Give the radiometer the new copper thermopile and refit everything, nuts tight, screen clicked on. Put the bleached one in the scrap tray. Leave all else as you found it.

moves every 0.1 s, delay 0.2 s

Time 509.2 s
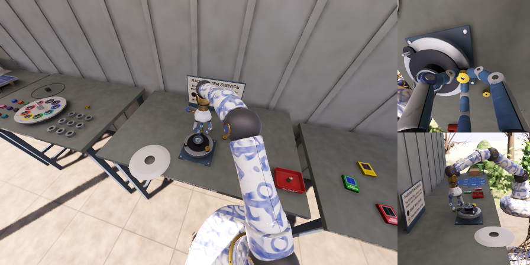C548 R504645386497599489583509554017t500483646i515506645m487510646e529565316 E517548

Rt500510495i489495495m510491494
Rt500499500i500500501m500500501
Rt500499500i501501500m499501500
Rt500499500i501501500m498500500
Rt500499499i501501499m498500499
R500500500t500496500i503502500m496501500
Rt500489500i509507501m488504500
Rt500489500i511508501m487505500
Ri508507501m490504500
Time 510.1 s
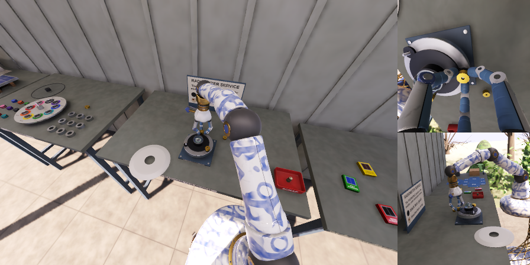C548 R504645386497599489584509554024t500479646i518507645m484512646e529566316 E517548

Rt500497500m496502500
Rm499500500
hold
hold
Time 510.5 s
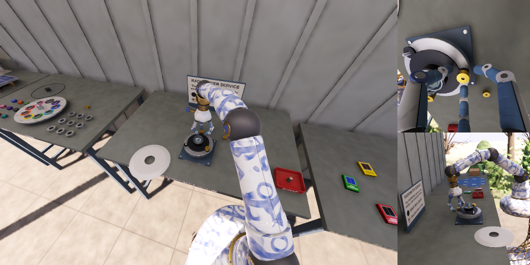C548 R504645386497599489584509554047t500468646i527515647m473516646e529566316 E517548

R500499500
R500497500
R500495500
R500491500
R501488501500499500500
R509487501501488501500
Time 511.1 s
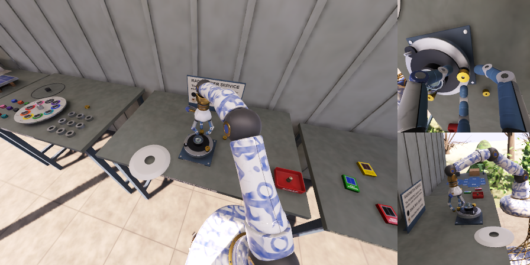C548 R504644386497599489584509554048t500468647i527516647m473516646e529565316 E517548

R520488502502474502500
R532494502503462503500
R540500503504454504500
R543506503504451503500
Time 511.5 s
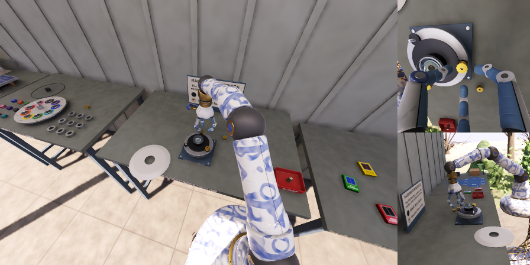C548 R509639386497599490572509569048t500468647i527516647m473516646e532563315 E517548

R542510503503450502500
R539516502503450502500
R537521502503450502500
R529523501503456501500
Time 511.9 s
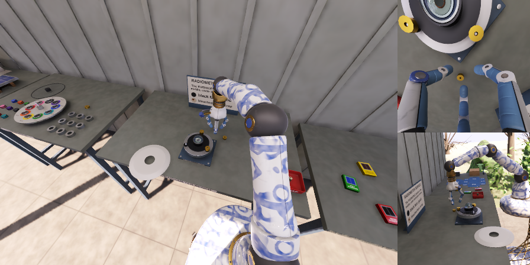C548 R526641388499600495509505599048t500468647i527516647m473516646e543560314 E517548

R519524501502463500500
R509519500502473500500
R504513500501482500500
R501507500501491500500
